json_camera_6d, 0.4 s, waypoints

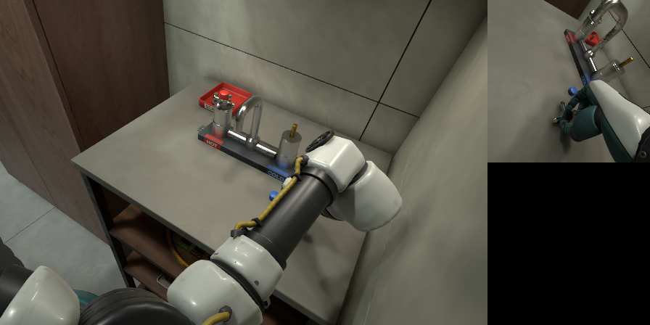R 91 113 589, -11 70 70, -32 -69 65, 8, tips 15 31 124, 15 64 125, 6 44 73, -10 40 65, -21 39 59. Base. Camera 500, 11 -71 -70
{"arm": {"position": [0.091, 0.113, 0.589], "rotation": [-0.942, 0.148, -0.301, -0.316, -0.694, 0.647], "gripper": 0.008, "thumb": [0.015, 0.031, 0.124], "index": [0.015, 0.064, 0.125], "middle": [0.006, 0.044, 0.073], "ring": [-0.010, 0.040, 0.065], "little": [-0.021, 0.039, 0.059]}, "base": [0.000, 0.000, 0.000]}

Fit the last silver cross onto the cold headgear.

{"arm": {"position": [0.091, 0.107, 0.584], "rotation": [-0.942, 0.148, -0.301, -0.316, -0.694, 0.647], "gripper": 0.000, "thumb": [0.016, 0.047, 0.119], "index": [0.018, 0.048, 0.119], "middle": [0.006, 0.044, 0.069], "ring": [-0.010, 0.040, 0.061], "little": [-0.020, 0.040, 0.054]}, "base": [0.000, 0.000, 0.000]}
